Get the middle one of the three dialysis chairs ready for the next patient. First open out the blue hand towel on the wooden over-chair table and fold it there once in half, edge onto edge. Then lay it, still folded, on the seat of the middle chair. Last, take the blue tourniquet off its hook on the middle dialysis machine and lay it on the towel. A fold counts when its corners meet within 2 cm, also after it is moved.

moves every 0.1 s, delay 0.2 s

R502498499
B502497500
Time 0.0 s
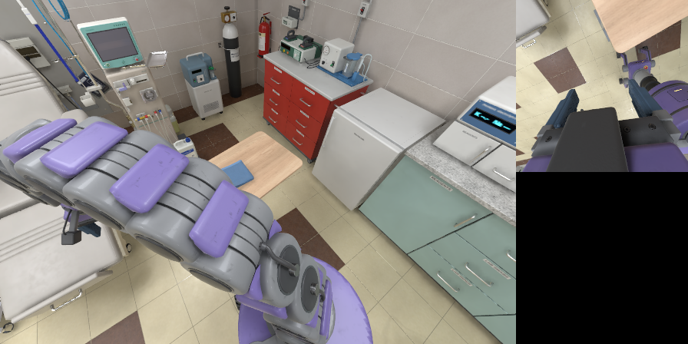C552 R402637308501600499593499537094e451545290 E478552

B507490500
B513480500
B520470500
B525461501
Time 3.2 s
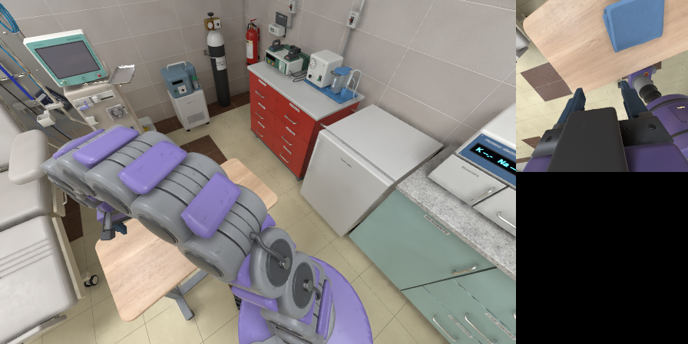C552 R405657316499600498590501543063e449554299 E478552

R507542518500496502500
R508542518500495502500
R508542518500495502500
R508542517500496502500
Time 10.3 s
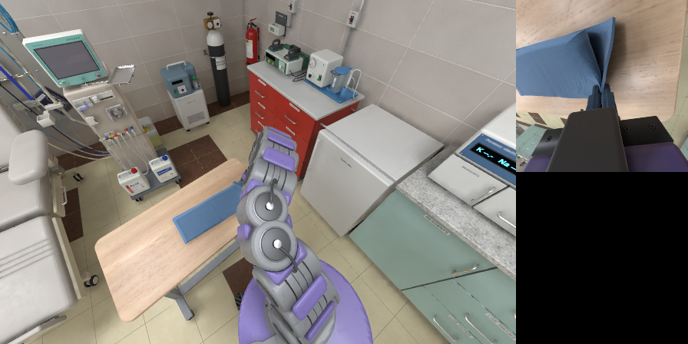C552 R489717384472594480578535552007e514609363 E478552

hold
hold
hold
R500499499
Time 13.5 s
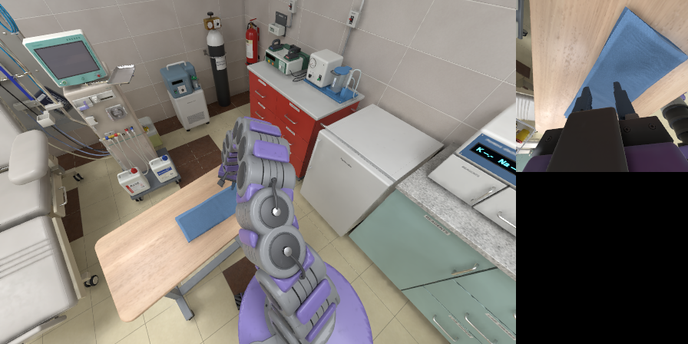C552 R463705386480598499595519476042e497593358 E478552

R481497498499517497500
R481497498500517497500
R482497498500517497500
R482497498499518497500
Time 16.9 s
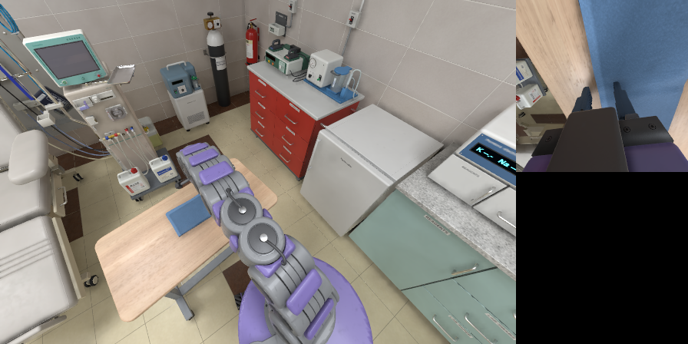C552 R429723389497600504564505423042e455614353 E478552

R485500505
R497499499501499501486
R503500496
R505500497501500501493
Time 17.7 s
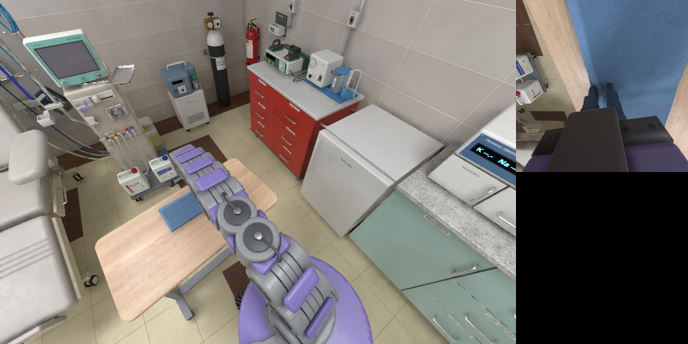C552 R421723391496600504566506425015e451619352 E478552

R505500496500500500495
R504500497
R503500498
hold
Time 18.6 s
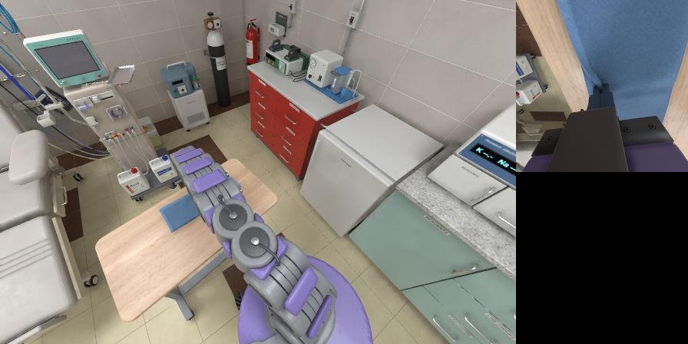C552 R423723389496600504565506425004e451618351 E478552

hold
R503487498
R505473495
R506466494
R507468495
R504480498
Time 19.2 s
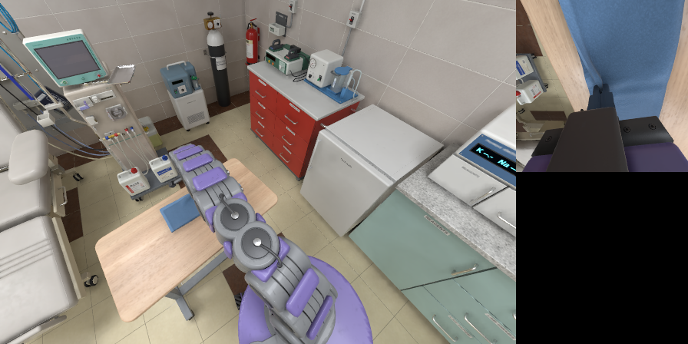C552 R424718388496600505565506424004e452613350 E478552

hold
hold
hold
hold
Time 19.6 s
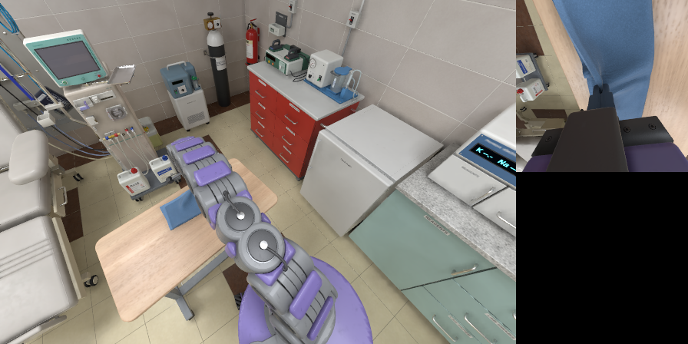C552 R425710387496600504565506424004e453605349 E478552

hold
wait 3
R508480493
R515462485
R521458477
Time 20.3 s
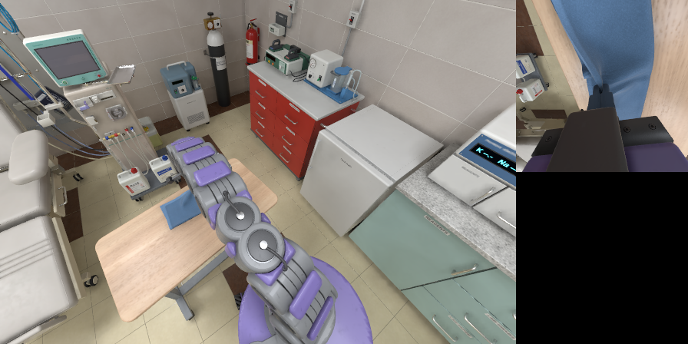C552 R425709386497600504565505424004e454605349 E478552

R524466473500500500500
R528475470
R530483467500500500500
R532496465500500500500
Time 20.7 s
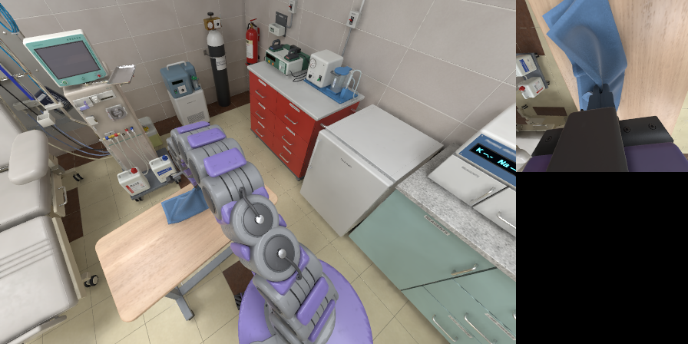C552 R434694376496600506565507425004e462586344 E478552

R530507467
R528519469
R527527470500500501500
R525532472
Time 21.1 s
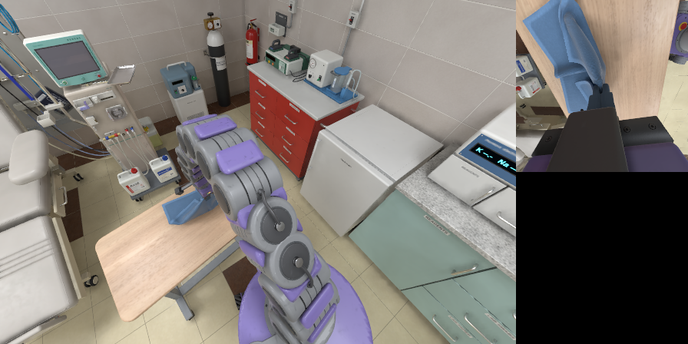C552 R446695362496600506565507425004e469578338 E478552

R524534474
R523536474
R520533477
R514520485
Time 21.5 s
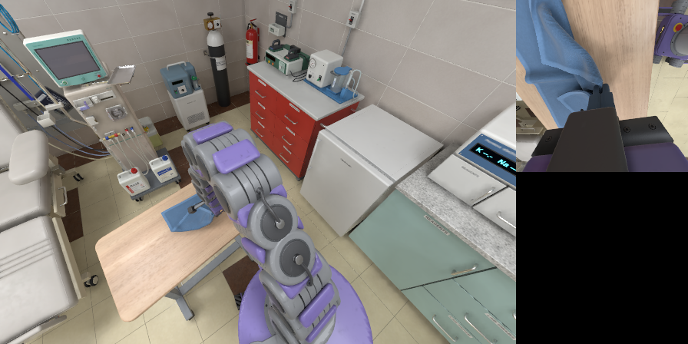C552 R456710350495600506565508425004e470586336 E478552

hold
hold
hold
R501499500501500500522
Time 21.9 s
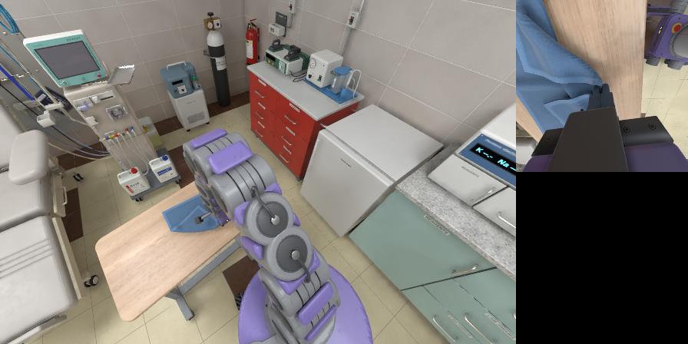C552 R461717345495600506565508425004e469594336 E478552

hold
R501499499
hold
R501498499500500500540
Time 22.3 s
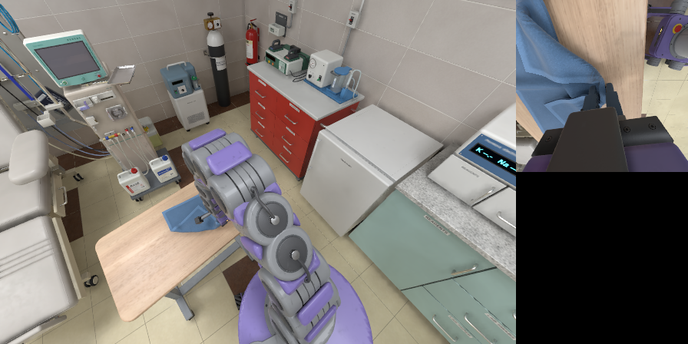C552 R461717345495600507565509425022e469594336 E478552

R497487504500500500540
R491470512500500500539
R487465516500497500500
R486471516500492500500
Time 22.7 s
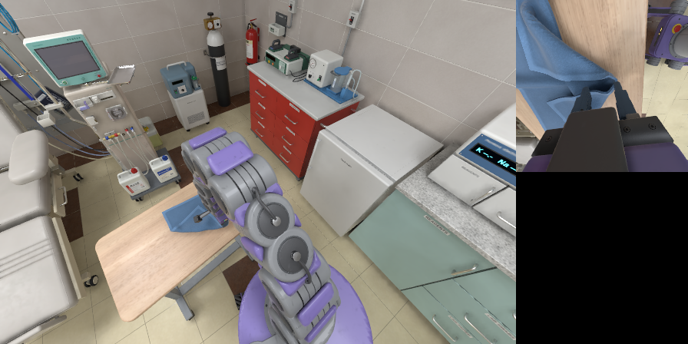C552 R460713346495600507565508425048e469592335 E478552

R487483515500488500500
R490493513499485499500
R490497513500483499500
R490498513500482499500
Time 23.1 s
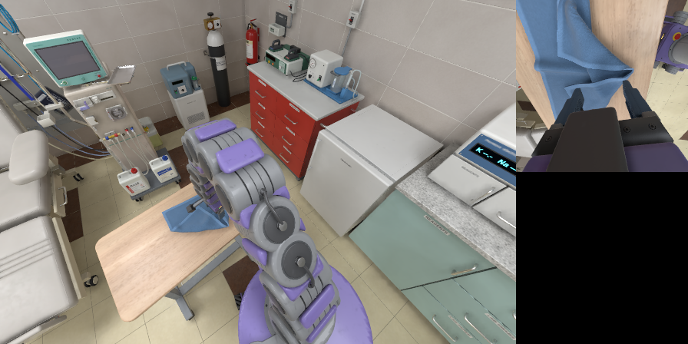C552 R453704353494600506575508434074e471583336 E478552

R491498512500482499500
R491498512500482499500e503506509
R490499512501482499500e500509508
R491499511500482499500
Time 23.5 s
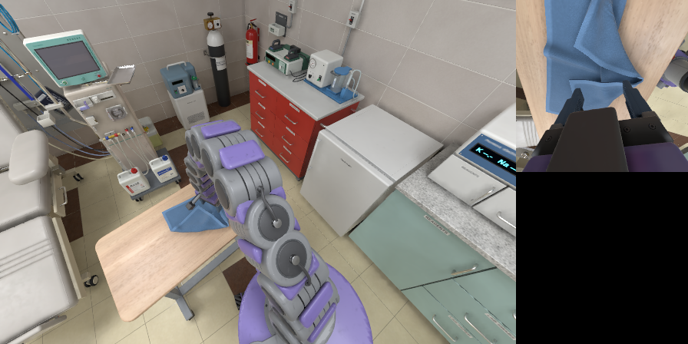C552 R449703359495600504590506457074e471584340 E478552

R491498512500482499500
R491499512500483499500
R490499513501483499500
R490498513501482499500
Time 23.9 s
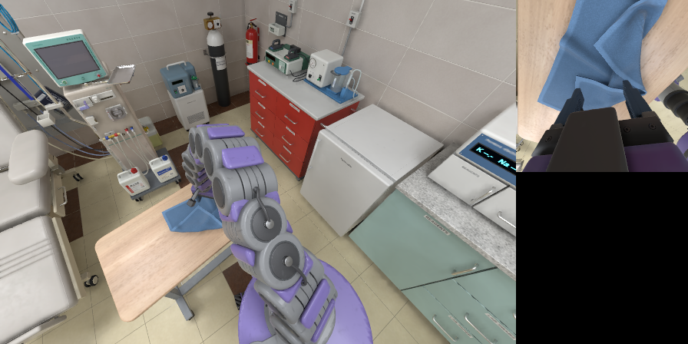C552 R445703365496600502598504483074e472587343 E478552

R491498512501482499500
R491498512500483499500
R490499511500482499500
R490499512501482499500
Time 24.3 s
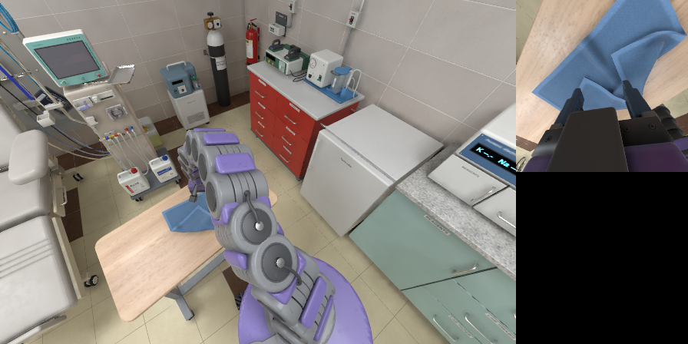C552 R440703371497600501599503510074e468591344 E478552

R491498512501483499500
R491497513500482499500
R491499512500482498500
R491499513501483499500
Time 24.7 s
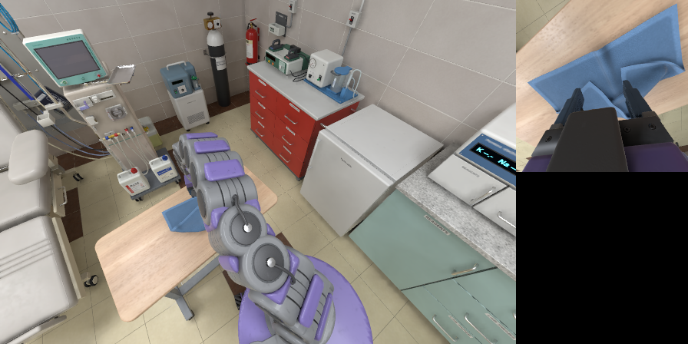C552 R435703376498600500593501536074e463594345 E478552

R494499508500487499500
R498498504
hold
hold
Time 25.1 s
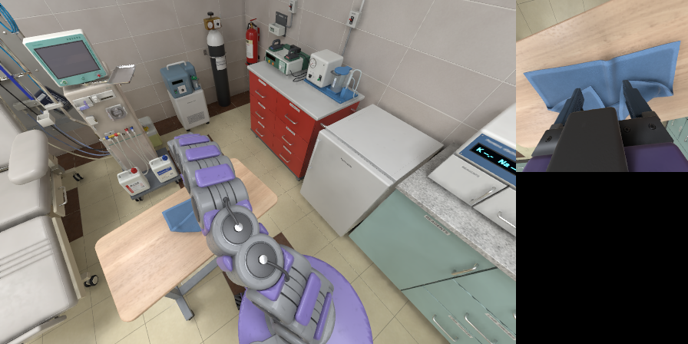C552 R432703381500600500583500556074e458598345 E478552

hold
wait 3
R502499499
hold
hold
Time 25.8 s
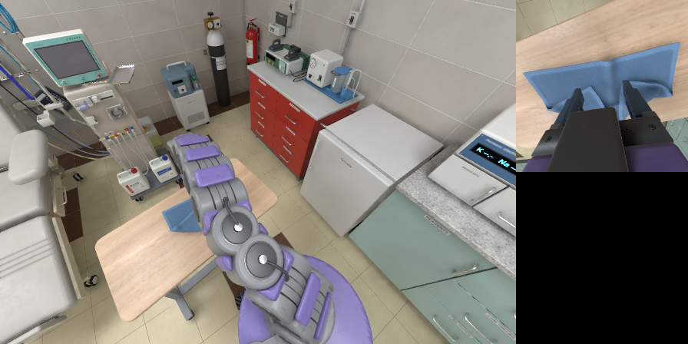C552 R432703381500600500583500556074e458598346 E478552

R501501500500500501506
R500518501
R500536503
R500539503
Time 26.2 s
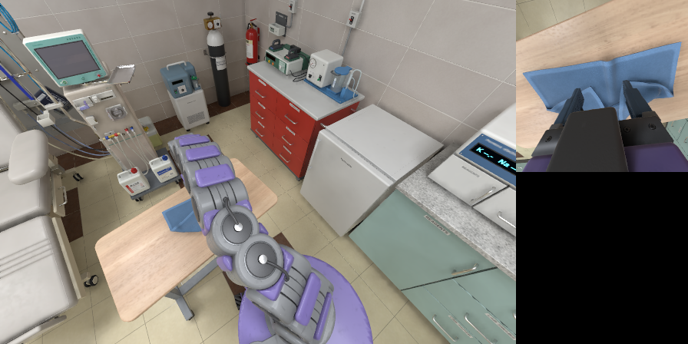C552 R432705381500600500583500556079e458598346 E478552

R500532501501500500500
R501523500
R501517499
R502509500
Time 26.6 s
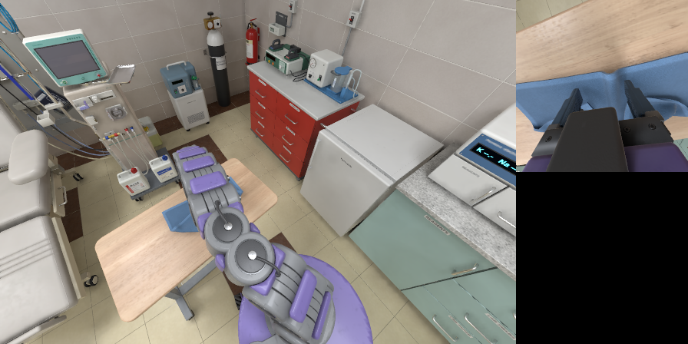C552 R431721382500600500583500556080e454612347 E478552

R501501500
hold
hold
R515501484500499500507
R529501468500497500500
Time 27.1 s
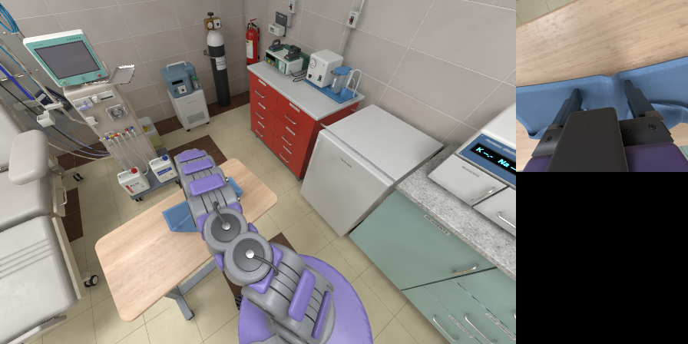C552 R431724382500600500583500556080e453616347 E478552

R535501460499497500500
R534502460499497499500
R533501460499496499500
R533501460500496500500
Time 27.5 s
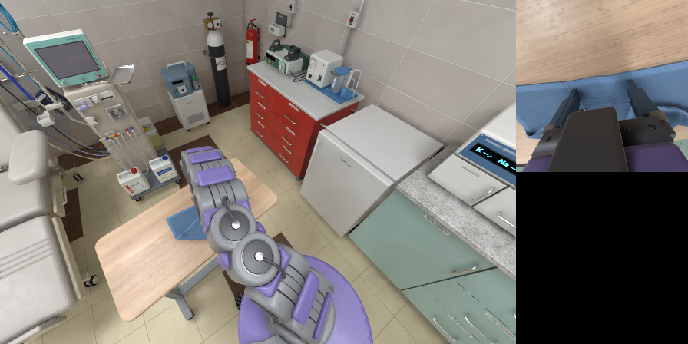C552 R440724372500600501581500558087e461609347 E478552

R533501461500497500500
R534501461499497500500
R533501460499497500500
R532502463499497500500
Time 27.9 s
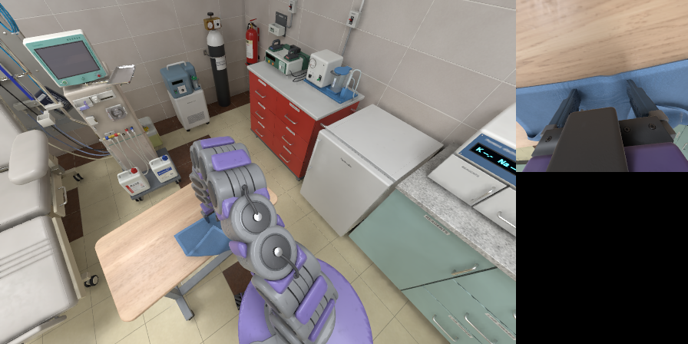C552 R454724355500600501578499562087e468602345 E478552

R521502477499498499500
R510502491
hold
hold
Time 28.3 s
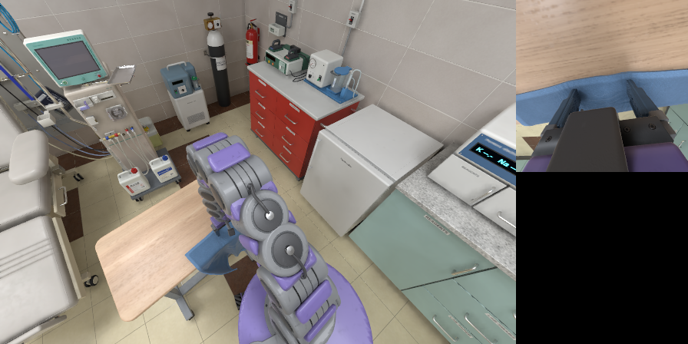C552 R465723341500600501576500565087e468600339 E478552

hold
hold
hold
R488501513
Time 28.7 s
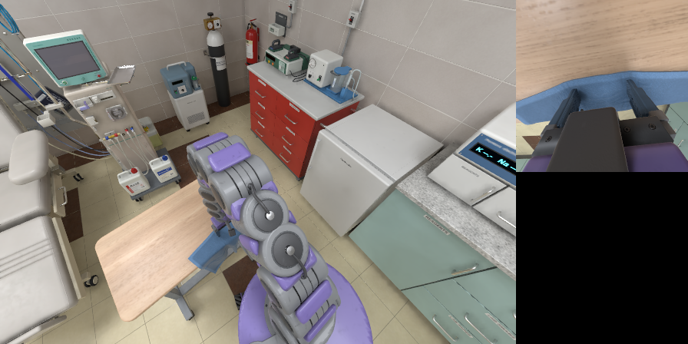C552 R466724341500600500576500565087e469600339 E478552

R475501527
R471502534
R471501534e502511512
R472501533
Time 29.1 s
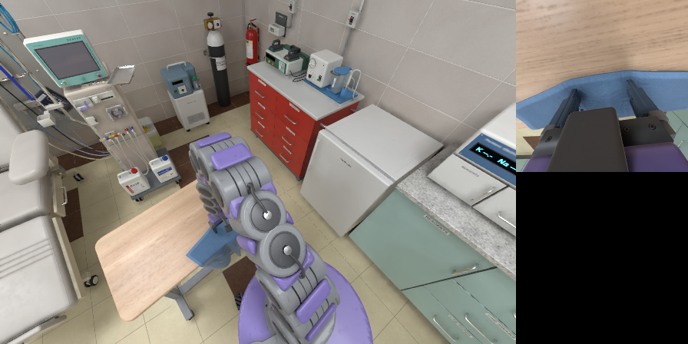C552 R460724347500600500576500565087e469601342 E478552

R470501533
R471502532
R473501533
R472501533
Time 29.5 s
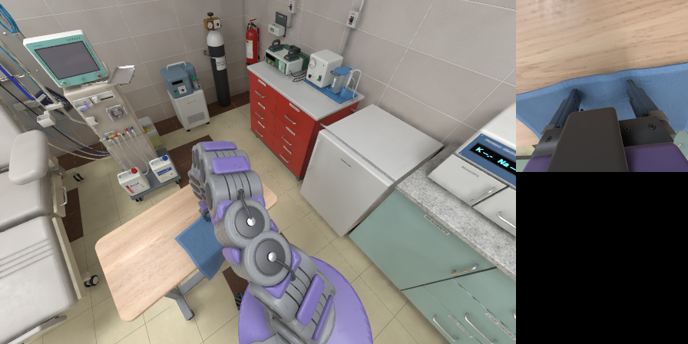C552 R448724361500600499576500565087e467606346 E478552

R472501532
R470501532
R471501533
R471501533
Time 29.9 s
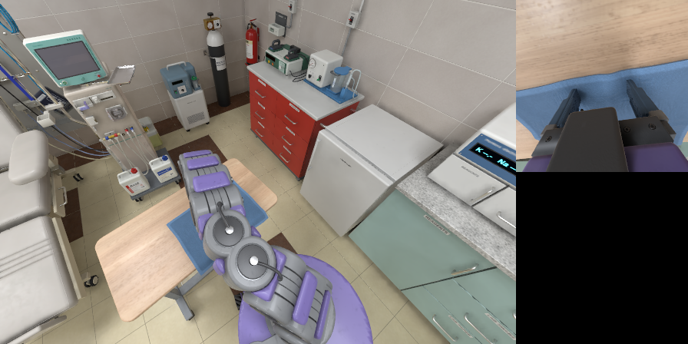C552 R436724376501600499576500565087e456613345 E478552

R473498529501499501490
R481486513501500501490
R490473493500500501490
R493467474500500501464e500455496
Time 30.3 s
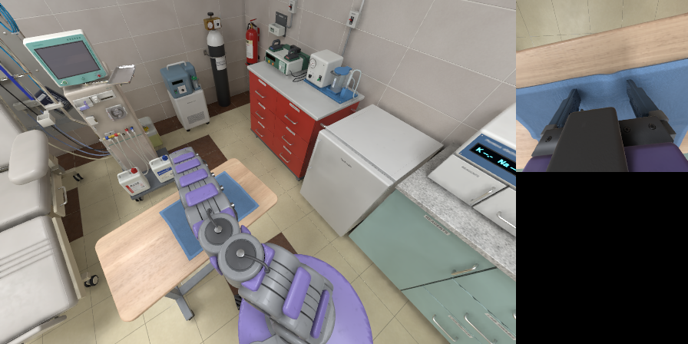C552 R424724390501600500576500566087e448625348 E478552

R491475459e497457487
R490478454e493464479
R487480450e491470475
R488481452
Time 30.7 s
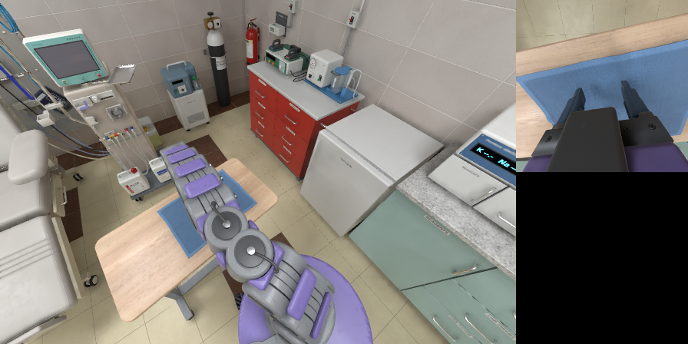C552 R419713381500600500576500565064e447610344 E478552

R488482451499500500500
R487480451
R487481451
R487481450498500500500
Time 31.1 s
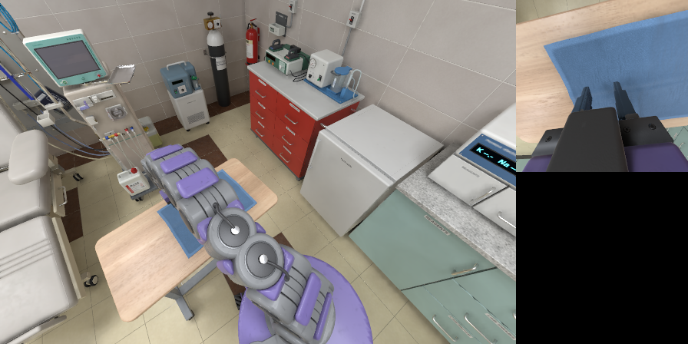C552 R413705360499600500576500566042e444596333 E478552

R488482453
R493488470
hold
R500499499
